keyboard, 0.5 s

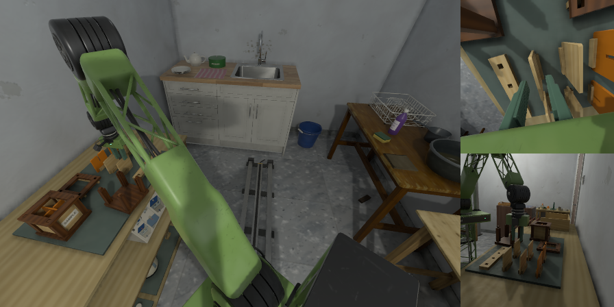R -567 667 750, 0 100 0, -98 0 19, 32. Base. Camera 767, 0 64 76, 100 0 0

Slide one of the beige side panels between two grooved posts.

> f31
